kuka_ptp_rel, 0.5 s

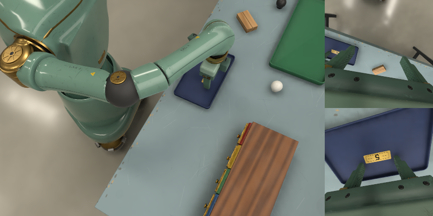R joints 115 4 -99 65 -112 103 -145, 614 -5 16, 0 -1 -100, 14 99 -1, 70. L joints 153 46 -105 112 164 -118 103, 456 204 207, 0 0 -100, 0 100 0, 110. Torso joints 155. Base. Camera 700 -479 844, -22 34 -91, 93 36 -9

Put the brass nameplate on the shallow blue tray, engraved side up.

R: PTP_REL {A1 1.21, A2 -0.03, A3 0.11, A4 -0.10, A5 0.54, A6 1.02, A7 -0.61}
